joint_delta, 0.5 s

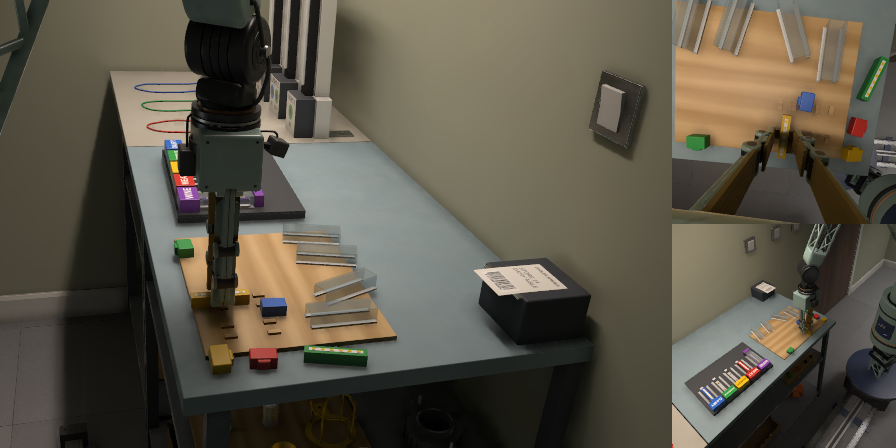R joints 16 32 126 1 21 57, 607 -160 905, 0 1 -100, -96 -29 0, 36. Torso joints 113. Base. Camera -332 -293 1438, 91 -2 -41, 1 -100 9

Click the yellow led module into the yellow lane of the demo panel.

R500500500500500501464 B500500500
